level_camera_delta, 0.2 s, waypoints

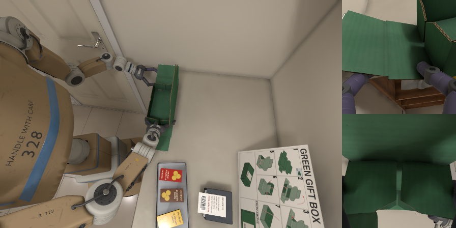R -92 797 324, 11 67 74, -99 0 14, 126, tips 0 -80 143, 0 78 143. L -115 792 598, 86 49 -11, -22 17 -96, 53, tips 0 34 146, 0 -35 147. Base. Camera 1670, -4 91 41, 100 4 0

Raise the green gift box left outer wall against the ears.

R499500500500499500500t500511505i500485505 L502493495516511496494t500497499i500505499 B500500500
